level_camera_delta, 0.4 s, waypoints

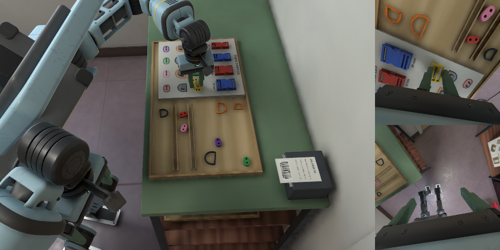R -191 596 226, 0 100 0, -27 0 -96, 110. L 13 846 766, 2 100 -1, -98 2 -22, 25. Base. Camera 907, -2 82 57, 100 2 0

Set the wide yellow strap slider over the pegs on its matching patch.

R500500500 L506505509501519503476 B500500500
